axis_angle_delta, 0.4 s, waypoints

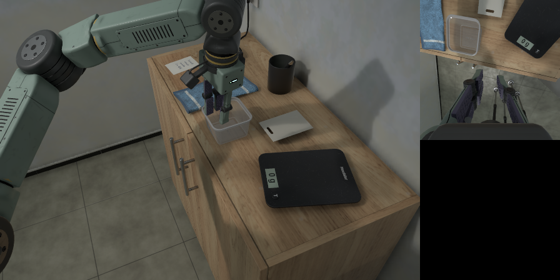R 678 -267 199, 8 11 -99, -56 -82 -14, 28. Camera 120 -513 714, 64 31 -70, 39 -92 -6

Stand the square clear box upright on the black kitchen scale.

position: 8.7 -0.1 -6.1; rotation: 0.20 -0.14 -0.97 10.1
